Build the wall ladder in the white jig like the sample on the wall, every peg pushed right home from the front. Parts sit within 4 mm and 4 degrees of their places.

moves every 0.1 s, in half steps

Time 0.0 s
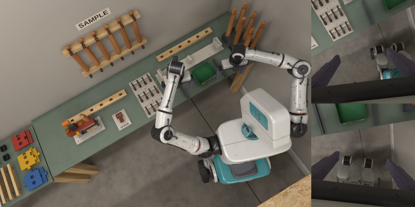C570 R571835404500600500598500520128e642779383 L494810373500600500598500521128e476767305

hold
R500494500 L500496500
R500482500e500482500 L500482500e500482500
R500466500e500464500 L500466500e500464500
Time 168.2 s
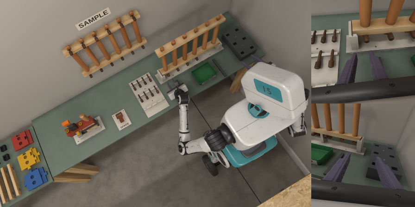C570 R610874449439526575578500563070e667871327 L478889418468564570587491548032e503873302

L410518440494498511500
L417530441495498509500
L429540445494498508500
L451534459
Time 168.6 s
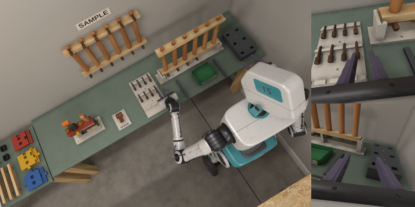C570 R610874449439526575578500563070e667871327 L461896406464565567587498549032e496868289

L471522475498500503500
L486510489
L495504496
hold
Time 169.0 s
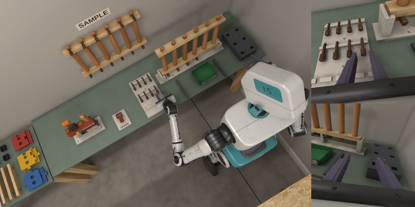C570 R610874449440526575578500563070e667871326 L458898403463565567587499549032e496867285

hold
L498506506
L496510512
L494516518502498501500
L490518520
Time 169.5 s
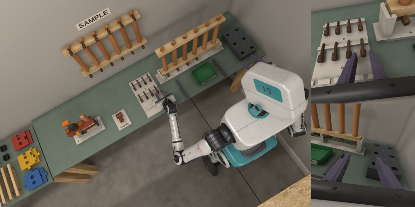C570 R610874449440526575578500563070e667871326 L457900406463564567587499549032e496868288

L491516518
L495512514499500502500
L497506508
hold
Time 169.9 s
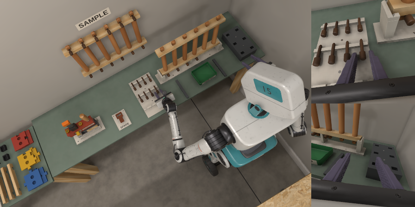C570 R610874449440526575578500563070e667871326 L456903409462564566587500549032e497869291

hold
L498500499500500500468
hold
hold
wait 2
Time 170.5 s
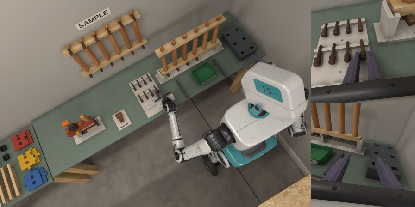C570 R610874449440526575578500563070e667871326 L455903409462564566587500549017e497869291

hold
L500498500
L500486500
L504468498
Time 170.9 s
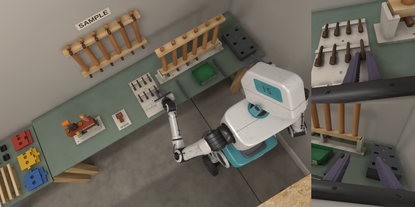C570 R610874449440526575578500563070e667871326 L455901409462564566587501550016e496868291

L522448484
L545440474501500498500
L573454491504500495500
L592476518505500491500
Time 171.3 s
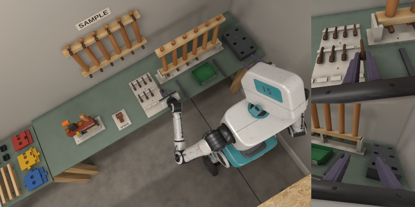C570 R610874449440526575578500563070e667871326 L468890406463564568587498549016e497868288

L602492541506500489500
L601498553507500488500
L600500557507500488500
L600500557507502488500e547522554
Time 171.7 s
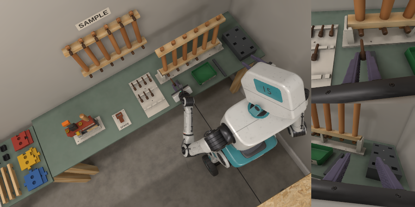C570 R610874449440526575578500563070e667871326 L490890417469564571586487549016e508875299

L600500557508502486500e549518551
L600500557508500486500e555516550
L600500557507500488500
L600500554507502488500
